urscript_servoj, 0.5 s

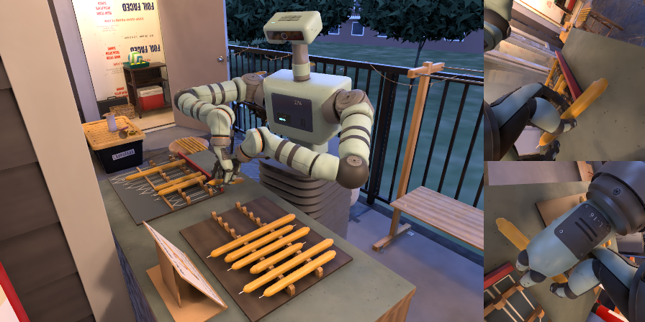R joints 92 39 -72 102 98 -88 19, 498 -11 951, 30 -39 -87, 14 92 -37, 28, tips 12 19 104, 18 60 106, 4 60 105. L joints 69 43 -57 117 82 -67 5, 452 -15 929, 34 -7 -94, 2 100 -7, 15, tips 12 -25 104, 17 -52 105, 4 -53 105. Torso joints 218. Base. Camera 1080 711 1468, -63 -64 -44, -70 71 -4
servoj([1.6125, 0.6806, -1.2534, 1.7842, 1.7094, -1.5272, 0.3245]) # right
rq_move(165) # right
set_thumb([0.012, 0.019, 0.104]) # right
set_index([0.018, 0.060, 0.106]) # right
set_middle([0.004, 0.060, 0.105]) # right
servoj([1.1971, 0.7581, -0.9885, 2.0353, 1.4309, -1.1668, 0.0854]) # left
rq_move(208) # left
set_thumb([0.012, -0.025, 0.104]) # left
set_index([0.017, -0.052, 0.105]) # left
set_middle([0.004, -0.053, 0.105]) # left
set_torso([0.218])
set_base([0.000, 0.000, 0.0000])

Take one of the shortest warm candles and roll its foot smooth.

servoj([1.5993, 0.6850, -1.2548, 1.7845, 1.6954, -1.5193, 0.3149]) # right
rq_move(164) # right
set_index([0.018, 0.059, 0.106]) # right
servoj([1.1977, 0.7585, -0.9885, 2.0349, 1.4326, -1.1673, 0.0849]) # left
rq_move(255) # left
set_thumb([0.014, -0.044, 0.097]) # left
set_index([0.017, -0.040, 0.100]) # left
set_middle([0.004, -0.047, 0.103]) # left
set_base([0.000, 0.000, 0.0002])
